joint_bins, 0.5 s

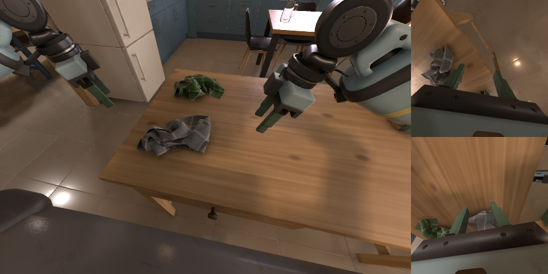R joints 117 30 -63 103 94 -100 -17, 500 -87 933, 0 26 -96, -100 0 0, 49. L joints 123 67 -69 102 97 -99 -13, 517 371 938, 12 -15 -98, 76 65 -1, 66. Torso joints 296. Base. Head 10 52. Camera 221 13 1190, 61 11 -79, 17 -98 0

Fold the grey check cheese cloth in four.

125 110 120 130 118 133 145 107 124 129 125 154 123 130 188 121 128 128 128 128 128 128
